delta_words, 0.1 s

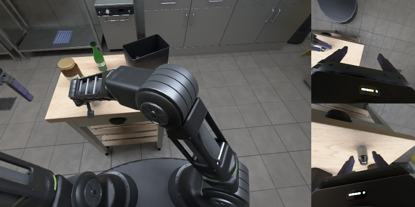R -312 597 415, -27 84 46, -86 0 -51, 66. L -535 450 314, 0 100 0, -100 0 -10, 110. Camera 1529, 0 84 54, 100 0 0

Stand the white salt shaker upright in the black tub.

R left 1 down 5 away 3 tipaway 0 L right 0
